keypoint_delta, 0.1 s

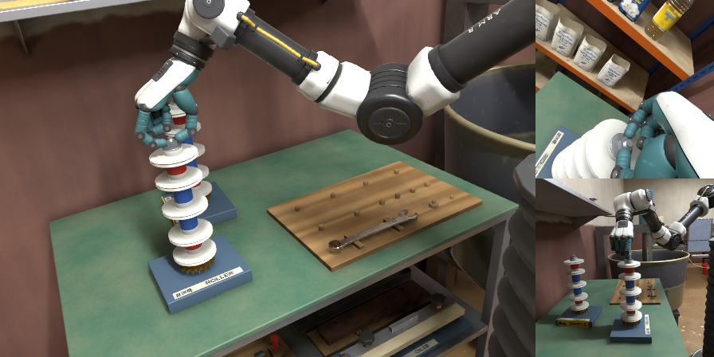R -185 272 675, 1 100 0, -90 0 -43, 4, tips 17 33 105, 18 62 107, 6 44 70, -10 40 62, -21 39 56. Base. Camera 544, -5 46 89, 99 10 0

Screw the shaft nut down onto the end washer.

R501500499499501490504501515t501505498i501494498m500500497r500500497l500500499
